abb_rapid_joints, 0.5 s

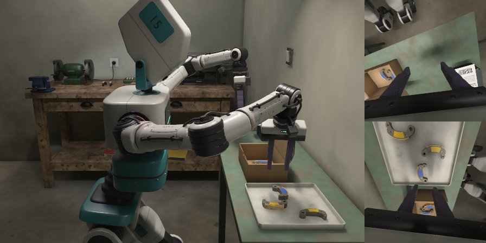R joints 107 43 -91 84 113 -88 -40, 519 -175 966, 3 29 -96, -99 12 0, 43. L joints 129 54 -107 96 116 -96 31, 455 278 1023, 7 -10 -99, 19 98 -9, 90. Torso joints 260. Base. Camera 254 -1210 1418, -4 96 -28, 100 4 -1
T_ROB_R: MoveAbsJ [106.5,42.6,-91.4,84.5,112.5,-87.8,-39.6], vmax, fine, tool0;
T_ROB_R: g_MoveTo 42.8;
T_ROB_L: MoveAbsJ [129.2,54.3,-107.0,96.0,115.7,-96.1,30.8], vmax, fine, tool0;
T_ROB_L: g_MoveTo 90.0;
Set_torso [260.5];
Set_base [0.0,0.0,0.0];

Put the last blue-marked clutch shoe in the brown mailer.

T_ROB_R: MoveAbsJ [101.2,40.1,-90.3,74.0,113.8,-89.3,-61.2], vmax, fine, tool0;
T_ROB_L: MoveAbsJ [129.2,54.3,-107.0,96.0,115.7,-96.2,30.8], vmax, fine, tool0;
